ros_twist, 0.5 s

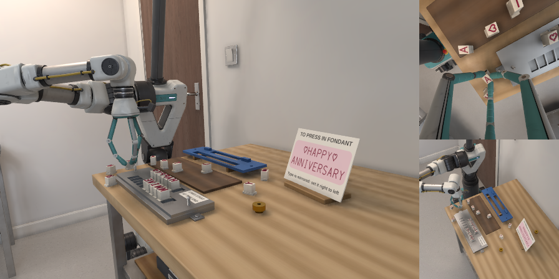R 398 -246 36, 0 0 -100, 55 -84 0, 16, tips 0 -17 198, 8 4 196, -12 11 198. Camera 1302 -502 268, -84 52 -19, 53 85 -4

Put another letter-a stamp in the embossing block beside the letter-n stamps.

twist: {linear: {x: 0.159, y: -0.009, z: 0.091}, angular: {x: 0.05, y: 0.10, z: -0.01}}
gripper: {position: 0.018}
thumb: {thumb_x: 0.000, thumb_y: -0.016, thumb_z: 0.005}
index: {index_x: 0.015, index_y: 0.009, index_z: 0.006}
middle: {middle_x: -0.020, middle_y: 0.008, middle_z: 0.007}
